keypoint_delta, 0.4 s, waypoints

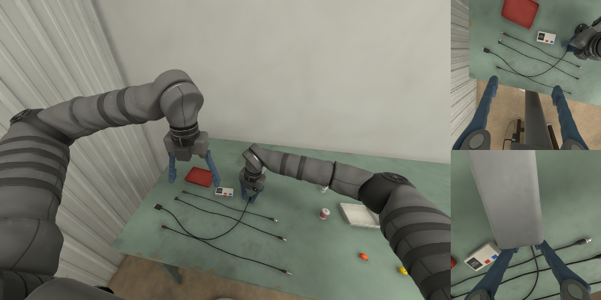R 108 604 404, 0 100 0, 84 0 -54, 21. L -93 355 301, 0 100 0, 99 0 -11, 124. Camera 618, 0 62 78, 100 0 0

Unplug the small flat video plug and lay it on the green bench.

R500460500476500515525500485 L500500500
